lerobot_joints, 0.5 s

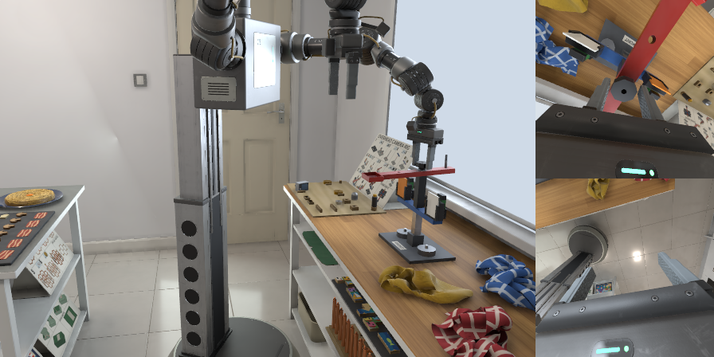R joints -28 138 27 110 -63 34 113, 460 -420 558, 0 0 -100, 48 -88 0, 110. L joints 96 -9 -141 49 -50 37 -156, 653 73 298, 0 0 -100, -71 70 1, 49. Torso joints 933. Base. Camera 630 -1441 629, -31 92 -26, 95 32 0
{"right_j1.pos": -28.4, "right_j2.pos": 137.7, "right_j3.pos": 26.9, "right_j4.pos": 110.4, "right_j5.pos": -63.4, "right_j6.pos": 33.7, "right_j7.pos": 113.2, "right_grip.pos": 100, "left_j1.pos": 95.8, "left_j2.pos": -9.3, "left_j3.pos": -141.2, "left_j4.pos": 48.7, "left_j5.pos": -49.6, "left_j6.pos": 36.5, "left_j7.pos": -155.6, "left_grip.pos": 45, "t1.pos": 933.2, "forward.pos": 0.0, "left.pos": 0.0, "turn_left.pos": 0.0}

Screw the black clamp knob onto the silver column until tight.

{"right_j1.pos": -28.3, "right_j2.pos": 137.7, "right_j3.pos": 26.8, "right_j4.pos": 110.4, "right_j5.pos": -63.4, "right_j6.pos": 33.7, "right_j7.pos": 113.1, "right_grip.pos": 100, "left_j1.pos": 90.7, "left_j2.pos": -8.4, "left_j3.pos": -126.1, "left_j4.pos": 39.5, "left_j5.pos": -65.7, "left_j6.pos": 27.7, "left_j7.pos": -109.7, "left_grip.pos": 45, "t1.pos": 933.2, "forward.pos": 0.1, "left.pos": 0.0, "turn_left.pos": 0.0}
